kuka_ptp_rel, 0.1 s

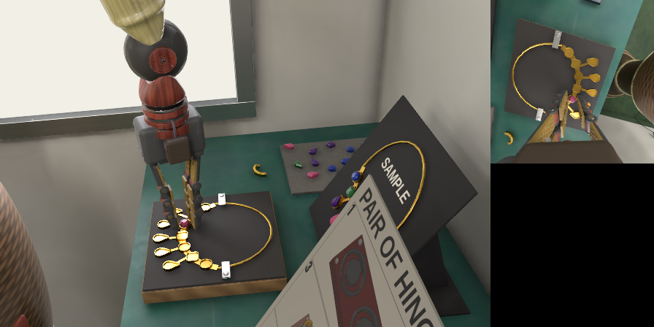R joints -38 14 36 115 0 16 88, 352 252 54, 0 0 -100, -77 -63 0, 20. Torso joints 258. Camera 660 -314 567, -27 79 -55, 96 29 -6

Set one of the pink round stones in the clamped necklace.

PTP_REL {A1 -0.01, A2 -0.33, A3 -0.25, A4 0.11, A5 0.00, A6 0.46, A7 0.01}
